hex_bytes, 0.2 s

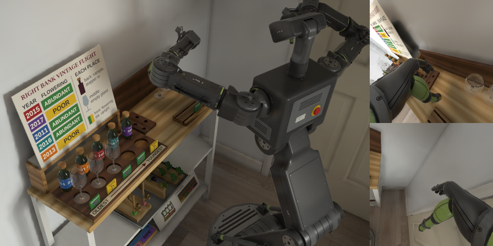R 500 925 1744, 0 100 0, -35 0 94, 96, tips 15 -12 123, 21 106 124, 4 106 125, -13 107 122, -28 104 102. L -64 1041 1564, -11 97 20, 94 4 34, 69, tips 15 -5 125, 24 -89 125, 6 -88 125, -10 -40 66, -22 -39 60. Base. Camera 1256, 3 65 76, 100 -4 0

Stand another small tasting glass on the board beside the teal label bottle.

7FB802802800800800000800800800800800800800800800800800800800800800A028E78B181883C74049F800800800800800800800800800800800800800800800800800800
